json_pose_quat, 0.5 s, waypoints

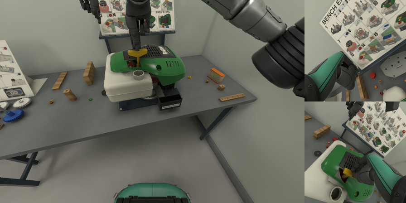R 580 59 303, 0 0 -100, 98 19 0, 0, tips 12 41 124, 22 54 125, 4 60 126, -10 40 60, -21 40 54. L 779 251 341, 18 12 -98, -96 -22 -20, 0, tips 21 -44 80, 17 -48 125, 6 -43 74, -10 -40 66, -22 -39 60. Base. Head 0 35. Camera 184 0 446, 66 0 -75, 0 -100 0
{"right": {"position": [0.580, 0.059, 0.303], "rotation": [0.001, -0.638, -0.770, 0.001], "gripper": 0.000, "thumb": [0.012, 0.041, 0.124], "index": [0.022, 0.054, 0.125], "middle": [0.004, 0.060, 0.126], "ring": [-0.010, 0.040, 0.060], "little": [-0.021, 0.040, 0.054]}, "left": {"position": [0.779, 0.251, 0.341], "rotation": [0.102, -0.780, 0.617, -0.033], "gripper": 0.000, "thumb": [0.021, -0.044, 0.080], "index": [0.017, -0.048, 0.125], "middle": [0.006, -0.043, 0.074], "ring": [-0.010, -0.040, 0.066], "little": [-0.022, -0.039, 0.060]}, "base": [0.000, 0.000, 0.000], "head": [0.001, 0.620]}

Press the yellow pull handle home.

{"right": {"position": [0.581, 0.058, 0.294], "rotation": [0.001, -0.638, -0.770, 0.002], "thumb": [0.021, 0.081, 0.100], "index": [0.019, 0.035, 0.116], "middle": [0.005, 0.039, 0.114], "ring": [-0.010, 0.042, 0.057], "little": [-0.021, 0.040, 0.052]}, "left": {"position": [0.779, 0.251, 0.342], "middle": [0.006, -0.043, 0.075], "little": [-0.022, -0.038, 0.059]}, "head": [0.002, 0.619]}
